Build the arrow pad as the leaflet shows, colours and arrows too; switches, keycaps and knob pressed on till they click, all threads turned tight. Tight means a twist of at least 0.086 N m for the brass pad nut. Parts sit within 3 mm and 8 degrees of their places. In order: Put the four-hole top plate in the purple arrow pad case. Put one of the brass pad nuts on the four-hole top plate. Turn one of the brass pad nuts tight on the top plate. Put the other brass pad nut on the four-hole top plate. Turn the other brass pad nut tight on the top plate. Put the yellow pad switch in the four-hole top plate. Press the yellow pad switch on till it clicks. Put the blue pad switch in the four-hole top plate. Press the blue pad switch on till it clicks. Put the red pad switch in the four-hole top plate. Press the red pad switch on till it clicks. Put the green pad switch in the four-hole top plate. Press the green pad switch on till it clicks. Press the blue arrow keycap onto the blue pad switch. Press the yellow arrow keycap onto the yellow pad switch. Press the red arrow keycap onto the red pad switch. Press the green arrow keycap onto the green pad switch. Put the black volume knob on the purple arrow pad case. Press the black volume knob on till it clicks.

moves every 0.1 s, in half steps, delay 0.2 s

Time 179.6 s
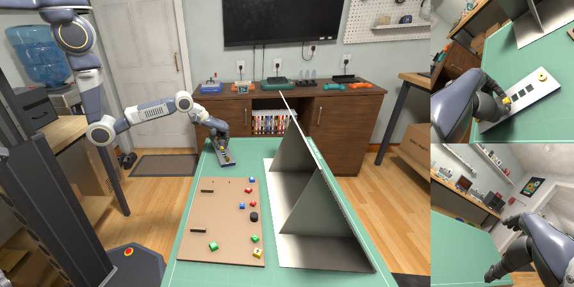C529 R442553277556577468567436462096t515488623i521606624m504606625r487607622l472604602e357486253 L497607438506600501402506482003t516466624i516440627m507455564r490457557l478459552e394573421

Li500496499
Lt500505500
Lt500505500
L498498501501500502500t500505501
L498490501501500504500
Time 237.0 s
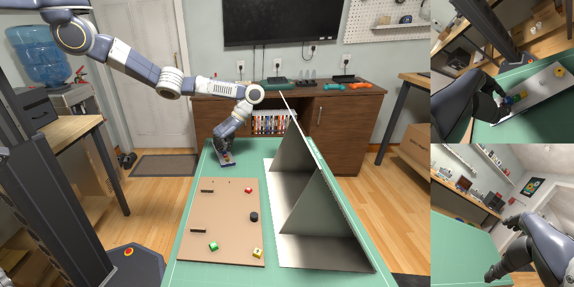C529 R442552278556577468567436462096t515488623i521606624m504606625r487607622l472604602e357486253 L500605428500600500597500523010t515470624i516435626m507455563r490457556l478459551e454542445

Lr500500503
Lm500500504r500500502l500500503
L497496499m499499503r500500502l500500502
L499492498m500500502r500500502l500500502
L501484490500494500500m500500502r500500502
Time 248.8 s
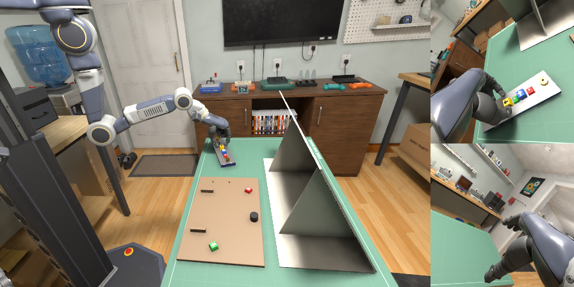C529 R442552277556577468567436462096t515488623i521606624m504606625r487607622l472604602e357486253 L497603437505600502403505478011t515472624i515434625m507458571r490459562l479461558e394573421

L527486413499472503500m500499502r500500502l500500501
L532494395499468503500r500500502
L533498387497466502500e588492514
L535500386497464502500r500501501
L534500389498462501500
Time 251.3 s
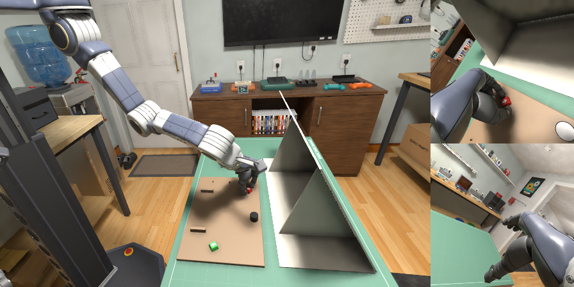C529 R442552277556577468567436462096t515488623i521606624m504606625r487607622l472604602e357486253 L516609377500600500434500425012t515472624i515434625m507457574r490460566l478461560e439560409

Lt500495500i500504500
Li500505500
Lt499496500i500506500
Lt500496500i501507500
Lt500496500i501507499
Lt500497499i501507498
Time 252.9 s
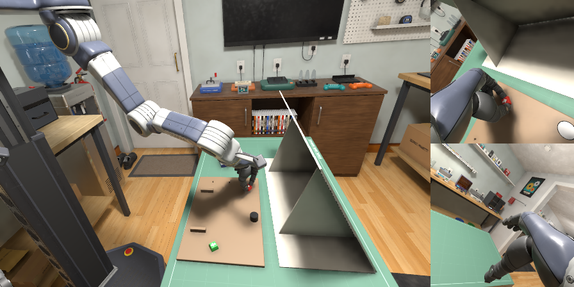C529 R442553277556577468567436462096t515488623i521606624m504606625r487607622l472604602e357486253 L516606377500600500434500425003t515466624i516440625m507456568r490460560l479461555e439560409

L470484592500534500500
L462494614500542500500i501511497m500499498r500499498l500499498
L459500620500546500500
L458500618500548500500
L463500611502544499500t502489496m500499499r499498499l500499499
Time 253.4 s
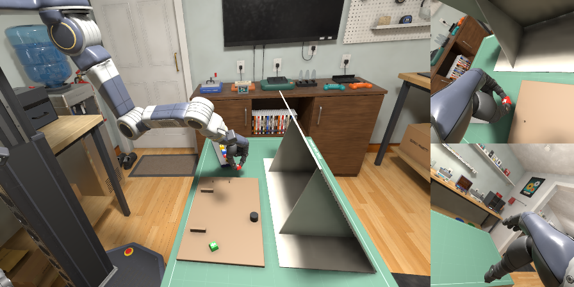C529 R442552278556577469567436462096t515488623i521606624m504606625r487607622l472604602e357486253 L509601399500600499415500447003t515466624i515440626m507456564r490459556l478459552e423569422

L467504596502538499500
L477506568502526499500
L486506538502514499500
L494504516
L497500507501502502500
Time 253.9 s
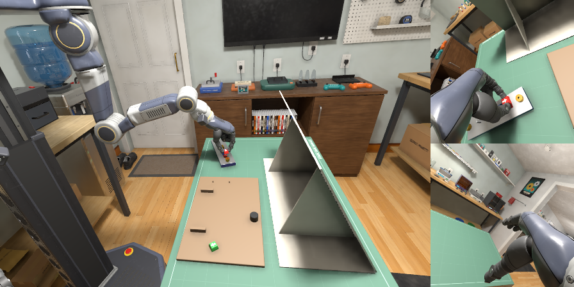C529 R442552277556577468567436462096t515488623i521606624m504606625r487607622l472604602e357486253 L501601423501600500402501478003t516465624i515440626m507455563r490457555l478458550e400573424

hold
hold
L497502499499502496500t501487496i502513495
L497506499499504491500t501486496i502515495
L496508501499504491500t501485495
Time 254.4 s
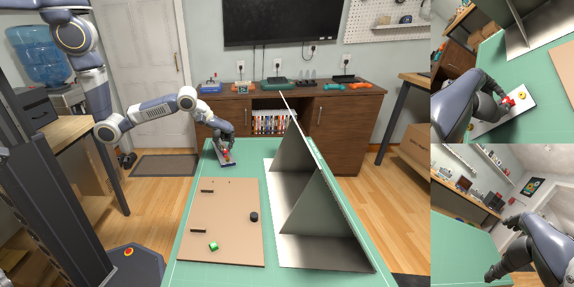C529 R442553277556577468567436462096t515488623i521606624m504606625r487607622l472604602e357486253 L500602424500600500402500480003t516465624i515440626m507455563r490457555l478458550e400573424

L496508501500502493500
L498508501499502496500i503515494
L498508501
L498506501
L498504501
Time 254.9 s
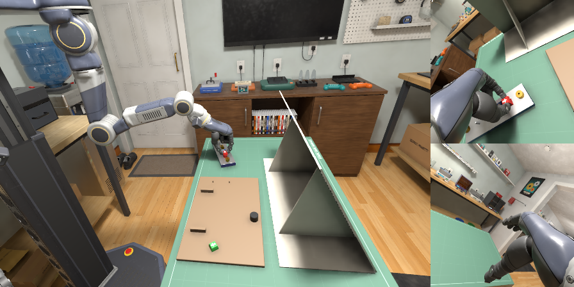C529 R442553277556577468567436462096t515488623i521606624m504606625r487607622l472604602e357486253 L500604424506600500402506483003t515465624i516440626m507455563r490457555l478458550e395573422

hold
hold
L498500501500494500500
L500502500500490500500
L500506500500490500500
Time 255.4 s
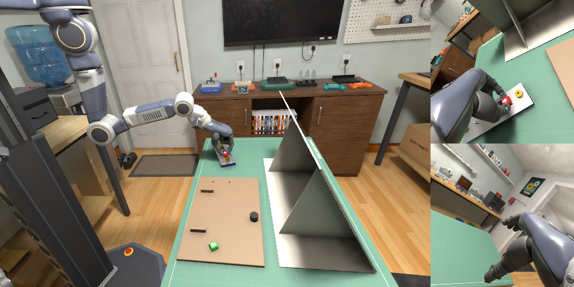C529 R442553277556577468567436462096t515488623i521606624m504606625r487607622l472604602e357486253 L500605424506600500402506482003t515465624i516440625m507455563r490457555l478458550e395573422

L498512501500494500500
L498516501t503486495
L498520501
L498520501
L498518501499498503500
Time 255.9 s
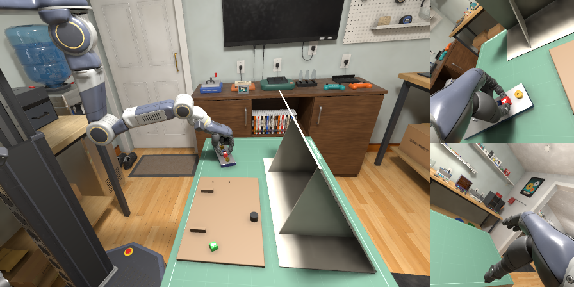C529 R442552277556577468567436462096t515488623i521606624m504606625r487607622l472604602e357486253 L500606424507600500403507476003t514466624i516440625m507455563r490457555l478458550e395573422

L498512501
L498506501
L498500501t504485496i501514496
L498498501
L498496501
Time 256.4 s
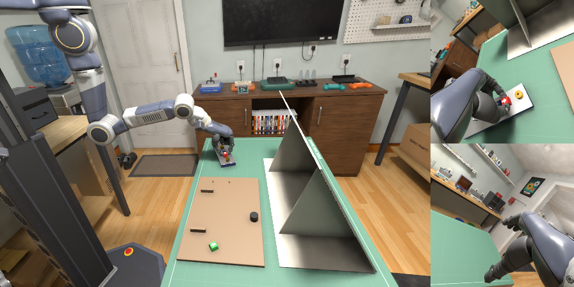C529 R442553277556577469567436462096t515488623i521606624m504606625r487607622l472604602e357486253 L500605424506600500403506475003t514466623i516440625m507455563r490457555l478458550e395573422

Lt504484495i502514495
hold
L498498501
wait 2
Lt502492498i501507498
Lt500501500i500501500
Lt500501500i500499500
Lt500503500i500498500
Lt501503500i500496500
Lt501505500i500495500m500500502r500501502l500501501
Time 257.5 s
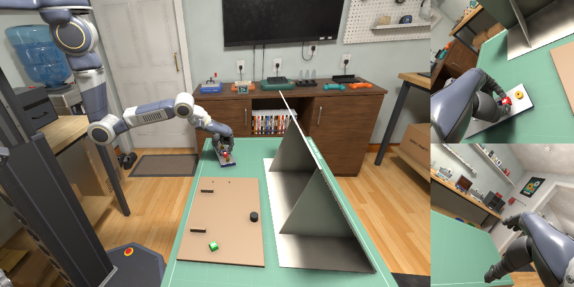C529 R442552277556577468567436462096t515488623i521606624m504606625r487607622l472604602e357486253 L500605424506600500403506475005t514467624i515438626m507455563r490457555l478458550e395573422

Li499497499m500502506r500502506l501502505
Li500499499m499501504r500501504l501501504
Lm499501507r500501506l501502504
Lr500501505l501501504
L498498501m500500505
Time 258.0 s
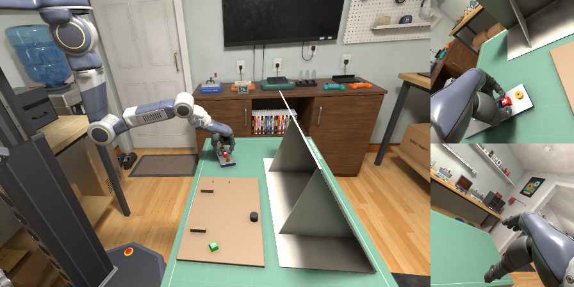C529 R442553277556577468567436462096t515488623i521606624m504606625r487607622l472604602e357486253 L500605424506600500403506475012t515472624i515434625m507456567r490458560l478460554e395573422

L498494501l500500503
L498488497m500500502r500500502
L496480486
L494478461500498500500m500500501
L492482429500496500500
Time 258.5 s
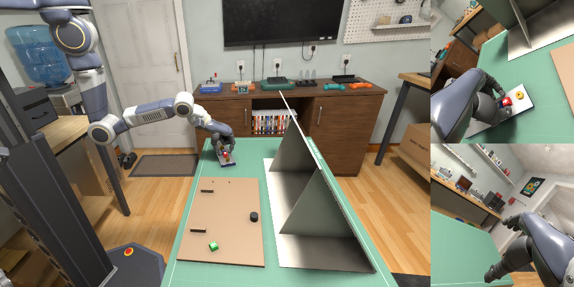C529 R442553277556577468567436462096t515488623i521606624m504606625r487607622l472604602e357486253 L500604424506600500403506475012t515472624i515434625m506457573r490459565l478461559e395573422

L488488402499494503500
L486494387499492503500
L484498381499492503500
L485500378499492503500e568494505
L485500378499492503500
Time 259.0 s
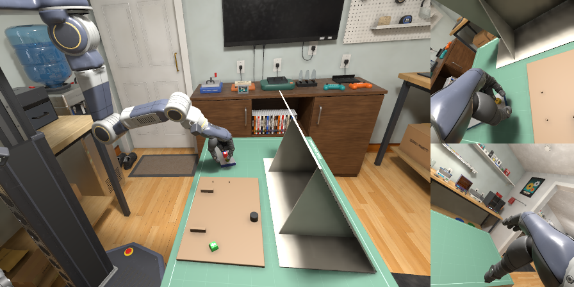C529 R442553277556577468567436462096t515488623i521606624m504606625r487607622l472604602e357486253 L498600403505600500404505471012t515472624i515434625m506457574r490459566l478461559e400573424

L484500381499492503500
L485498378498492504500
L485498378498492504500
L485498378499492503500
L485498378499492503500
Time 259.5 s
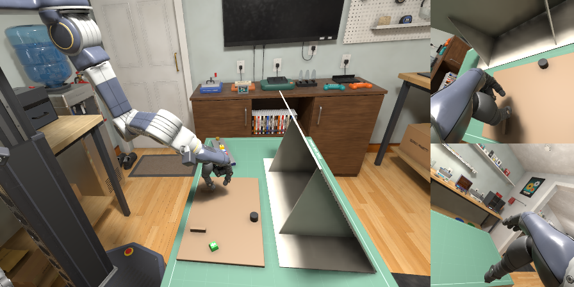C529 R442553277556577468567436462096t515488623i521606624m504606625r487607622l472604602e357486253 L494600369503600501407503464012t515472624i515434625m506457574r490459566l478461559e421569420

L485500386497492502500
L486502399497494502500
L488504424498496501500
L492504455498496501500
L497504481
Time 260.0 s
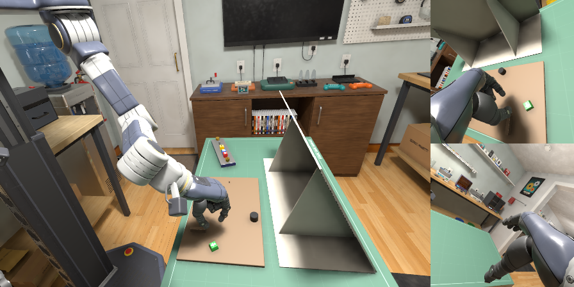C529 R442553277556577468567436462096t515488623i521606624m504606625r487607622l472604602e357486253 L490600337500600500410501457012t515472624i515434625m506457574r490459566l478461559e436559398

hold
hold
hold
hold
hold
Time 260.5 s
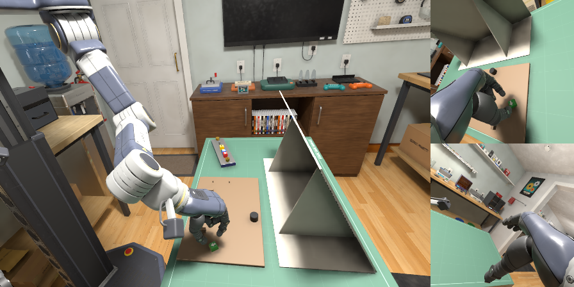C529 R442553277556577468567436462096t515488623i521606624m504606625r487607622l472604602e357486253 L489601330500600500411500455012t515472624i515434625m506457574r490459566l478461559e436555392

hold
hold
L501498504
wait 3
L499508503
L499520503500502500500
